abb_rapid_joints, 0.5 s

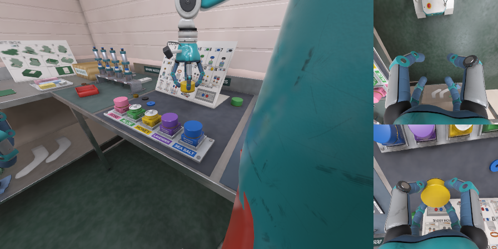R joints 62 97 -75 114 -86 70 -97, 370 -463 137, 0 0 -100, 61 -79 1, 48, tips 0 -31 123, 31 0 123, 0 31 123, -31 0 123. L joints 92 21 -84 86 -87 79 -149, 425 -11 137, 0 0 -100, -63 78 0, 61, tips 0 37 123, 37 0 123, 0 -37 123, -37 0 123. Torso joints 484. Base. Head -57 34. Camera 124 -75 274, 45 -69 -57, -84 -54 0
T_ROB_R: MoveAbsJ [62.0,96.6,-75.2,113.9,-85.8,70.2,-96.8], vmax, fine, tool0;
T_ROB_R: g_MoveTo 48.3;
T_ROB_R: Set_thumb [0.0,-31.1,123.0];
T_ROB_R: Set_index [30.7,0.0,122.6];
T_ROB_R: Set_middle [0.0,30.6,123.1];
T_ROB_R: Set_ring [-31.3,0.0,122.7];
T_ROB_L: MoveAbsJ [91.8,21.2,-84.2,85.9,-87.3,78.8,-149.0], vmax, fine, tool0;
T_ROB_L: g_MoveTo 60.6;
T_ROB_L: Set_thumb [0.0,37.1,123.2];
T_ROB_L: Set_index [36.8,0.0,122.9];
T_ROB_L: Set_middle [0.0,-36.9,122.7];
T_ROB_L: Set_ring [-36.7,0.0,122.8];
Set_torso [484.2];
Set_base [0.0,0.0,0.0];
Set_head [-57.3,34.5];

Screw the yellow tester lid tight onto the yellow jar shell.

T_ROB_R: MoveAbsJ [66.1,84.9,-71.7,111.2,-87.4,77.2,-129.8], vmax, fine, tool0;
T_ROB_R: g_MoveTo 33.3;
T_ROB_R: Set_thumb [0.0,-21.1,119.8];
T_ROB_R: Set_index [18.0,0.0,118.7];
T_ROB_R: Set_middle [0.0,15.9,117.9];
T_ROB_R: Set_ring [-19.0,0.0,118.8];
T_ROB_L: g_MoveTo 60.9;
T_ROB_L: Set_thumb [0.0,36.3,123.2];
T_ROB_L: Set_index [36.6,0.0,122.9];
T_ROB_L: Set_middle [0.0,-36.7,122.7];
T_ROB_L: Set_ring [-36.2,0.0,122.7];
Set_head [-57.2,34.5];
